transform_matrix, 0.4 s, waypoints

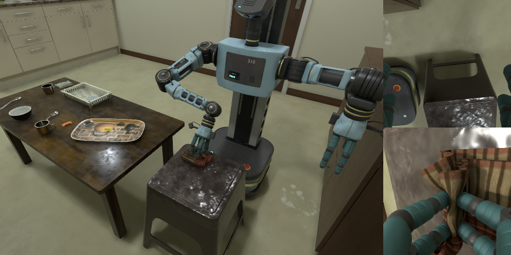R 469 -41 22, 62 -1 -78, -78 1 -62, 2, tips 18 -2 131, 19 16 129, -19 17 129, -19 -1 130. L 489 446 277, 0 0 -100, 100 -9 0, 112, tips 19 66 131, 19 -66 131, -19 -66 131, -19 66 131. Camera 1128 350 705, -69 -44 -57, -54 84 1
right matrix: -0.016 -0.784 0.621 0.469 -1.000 0.010 -0.014 -0.041 0.005 -0.621 -0.784 0.022; gripper: 0.002; thumb: 0.018 -0.002 0.131; index: 0.019 0.016 0.129; middle: -0.019 0.017 0.129; ring: -0.019 -0.001 0.130
left matrix: 0.086 0.996 0.001 0.489 0.996 -0.086 0.000 0.446 0.000 0.001 -1.000 0.277; gripper: 0.112; thumb: 0.019 0.066 0.131; index: 0.019 -0.066 0.131; middle: -0.019 -0.066 0.131; ring: -0.019 0.066 0.131

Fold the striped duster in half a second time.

right matrix: -0.017 -0.741 0.671 0.455 -1.000 0.007 -0.018 -0.040 0.009 -0.671 -0.741 0.013; gripper: 0.000; thumb: 0.018 0.024 0.113; index: 0.019 -0.019 0.108; middle: -0.019 -0.018 0.109; ring: -0.019 0.032 0.102
left matrix: 0.085 0.996 0.002 0.489 0.996 -0.085 0.001 0.446 0.001 0.002 -1.000 0.277
